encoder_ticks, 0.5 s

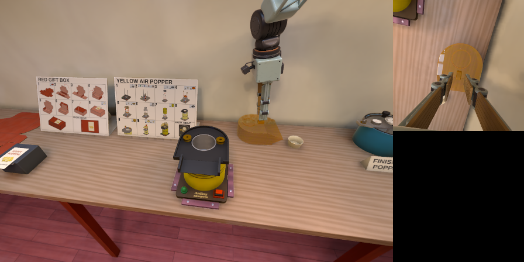R joints -15 46 85 -10 51 -72, 885 174 123, 1 -14 -99, 100 6 0, 33. Torso joints 52. Base. Camera 202 349 545, 77 13 -62, 14 -99 -3
1883,2572,3019,1933,2625,1223,33,52,0,0,2048

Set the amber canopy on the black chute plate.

1884,2588,3031,1931,2594,1229,0,52,0,0,2048
